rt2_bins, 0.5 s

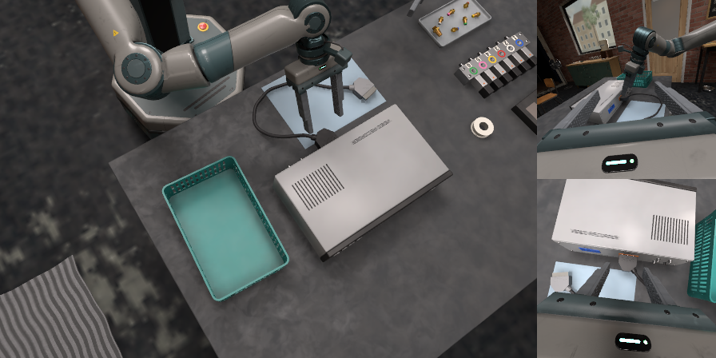R 750 -46 108, 47 -8 -88, -17 -99 0, 76. L 654 214 237, 29 -95 -10, -96 -29 -4, 128. Camera 955 -480 974, -20 26 -95, 68 73 6

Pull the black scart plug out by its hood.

0 143 124 97 128 128 128 104 128 128 128 128 128 128 0
